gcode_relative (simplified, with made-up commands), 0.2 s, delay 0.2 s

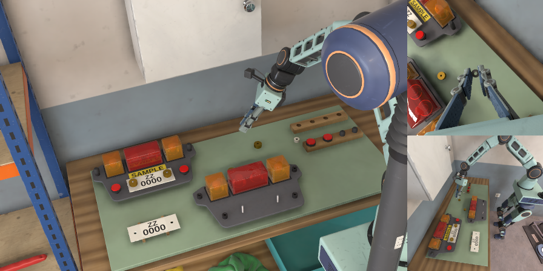R 671 126 118, 24 43 -87, 89 -45 2, 16. Base. Camera -565 561 1187, 74 -18 -64, -30 -95 -8

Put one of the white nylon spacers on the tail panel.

G91 G1 X-46.0 Y-0.6 Z1.1 A0.0 B0.1 C5.4 S13.4
